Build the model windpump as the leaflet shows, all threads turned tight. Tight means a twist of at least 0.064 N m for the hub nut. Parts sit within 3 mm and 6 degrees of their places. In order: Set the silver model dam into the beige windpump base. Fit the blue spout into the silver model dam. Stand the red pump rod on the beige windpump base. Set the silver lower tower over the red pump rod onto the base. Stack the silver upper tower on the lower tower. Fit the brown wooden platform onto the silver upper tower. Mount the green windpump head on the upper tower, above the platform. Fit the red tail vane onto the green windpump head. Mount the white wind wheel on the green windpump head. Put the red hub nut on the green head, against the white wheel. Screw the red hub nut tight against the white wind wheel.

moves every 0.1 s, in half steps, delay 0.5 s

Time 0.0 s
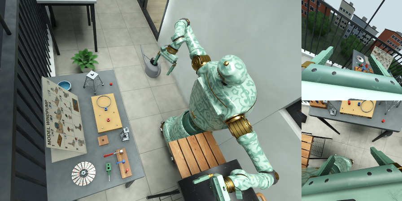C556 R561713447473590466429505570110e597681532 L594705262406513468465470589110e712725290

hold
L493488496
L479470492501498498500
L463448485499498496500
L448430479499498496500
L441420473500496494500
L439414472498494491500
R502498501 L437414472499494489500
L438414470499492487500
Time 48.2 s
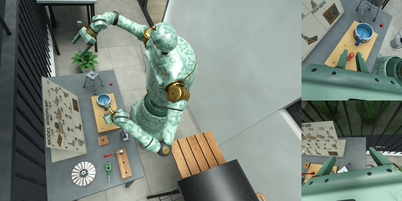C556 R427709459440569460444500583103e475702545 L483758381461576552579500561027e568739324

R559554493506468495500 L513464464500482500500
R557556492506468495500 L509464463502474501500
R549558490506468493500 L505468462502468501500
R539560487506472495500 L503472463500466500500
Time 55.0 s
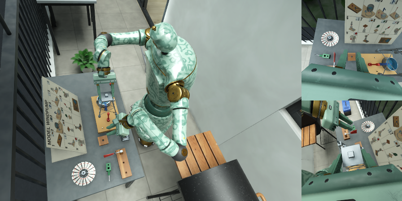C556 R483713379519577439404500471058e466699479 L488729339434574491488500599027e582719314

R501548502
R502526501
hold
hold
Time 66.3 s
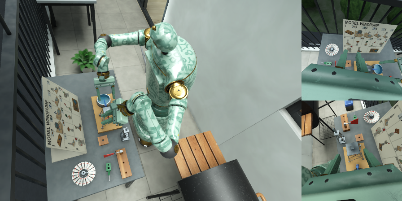C556 R482728388521577440405501468071e465709490 L482694340429570491487500599027e564705313

B483542499
L502498501 B482545499
B482546499
B483545499
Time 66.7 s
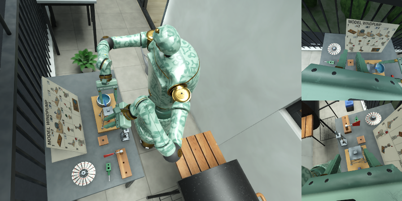C556 R487728382521577440405501468071e470709484 L487694334429570491487501599027e569705307

B484542499
B485538499
B487532499
B489526499
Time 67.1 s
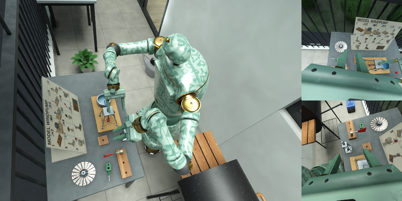C556 R500728368521577440405501468071e483709470 L499694320429570491488500599027e581705293

B492518500
B496510500
hold
hold
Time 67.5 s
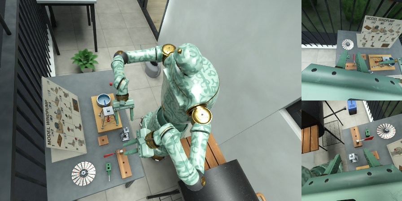C556 R512729353520577440405501468071e496709455 L512694305429570491488500599027e594705278

hold
hold
hold
hold
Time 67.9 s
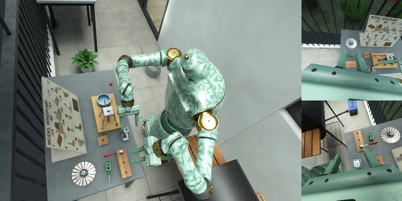C556 R519728346520578440405500469071e502709448 L518694298429570491488500599027e600705271

R497514518504500501489
R491530537508500502500
R484544554511500505500
R483552560515500506500
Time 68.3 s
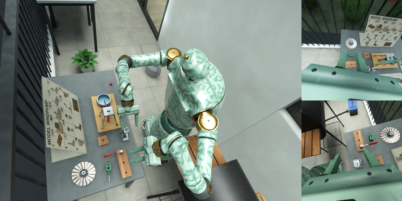C556 R518728347520577440405500469071e502709448 L517694299429570491488500599027e599705271

R490552543513500504500
R496542522510500503500
R498524508
hold
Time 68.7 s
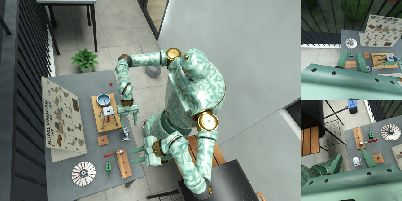C556 R517732350520579442405501469060e501710451 L517694299429570491488500599027e599705271

R501500502
hold
hold
hold
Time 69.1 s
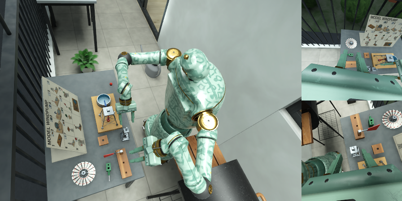C556 R515742359517584449405500469060e501712458 L517694299429570491488500599027e599705271

R500514492
R501528484500502500500
R504540480
R504546478499502502500
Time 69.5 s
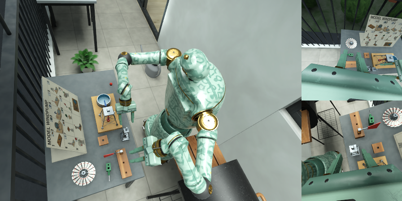C556 R515743360517585450405500469060e501712458 L517694299429570491488500599027e599705271

R504542480
R504534485
R505526489
R504520493
R503510497
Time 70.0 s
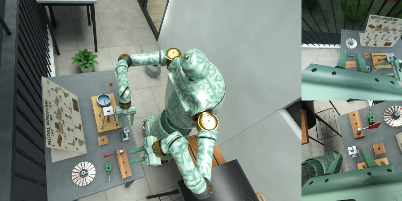C556 R515749357516585450405500469060e502715456 L517694299429570491488500599027e599705271

hold
hold
R500500500500500500460
R500500500500500500460
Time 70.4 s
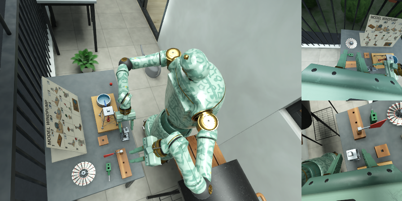C556 R516757353515585449405500470060e503719453 L517694299429570491488500599027e599705271

R502498501500500500460
R502498501500500500490
R500498500500500500490
R500498500500500500490
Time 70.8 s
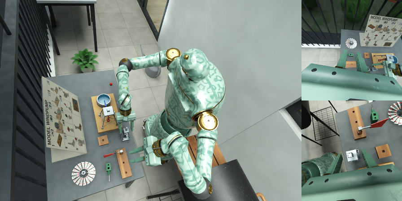C556 R516758353515585449405499470060e504720453 L517694299429570491488500599027e599705271

hold
hold
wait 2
R501476502
R501452502500504500500
